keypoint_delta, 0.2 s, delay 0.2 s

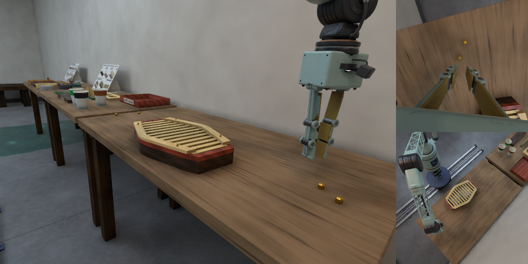R 317 203 561, 0 100 1, -94 0 -35, 28. Camera 307, 1 29 96, 100 -4 0

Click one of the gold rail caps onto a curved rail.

R523541478500501499500501499
